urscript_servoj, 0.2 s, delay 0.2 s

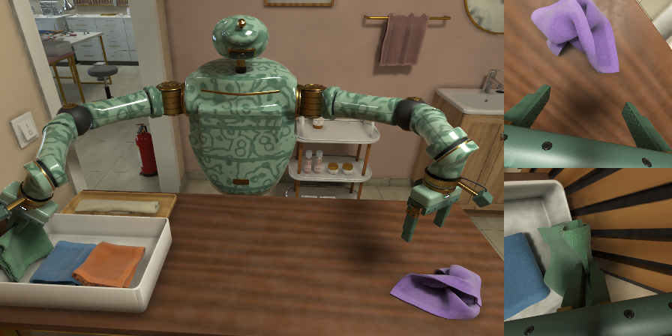R joints 100 53 -94 76 100 -128 64, 564 -525 143, 0 -64 -77, 1 -77 64, 8. L joints 109 60 -93 72 134 -120 83, 542 466 170, 0 0 -100, 51 -86 0, 100. Torso joints 294. Base. Camera 1153 99 686, -86 -5 -51, -6 100 0
servoj([1.7505, 0.9306, -1.6375, 1.3234, 1.7376, -2.2318, 1.1231]) # right
rq_move(236) # right
servoj([1.9012, 1.0459, -1.6214, 1.2543, 2.3334, -2.0893, 1.4557]) # left
rq_move(22) # left
set_torso([0.294])
set_base([0.000, 0.000, 0.0000])

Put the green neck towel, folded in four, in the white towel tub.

servoj([1.7538, 0.8960, -1.6619, 1.3727, 1.7999, -2.2858, 1.2393]) # right
rq_move(243) # right
set_base([0.000, 0.000, 0.0001])
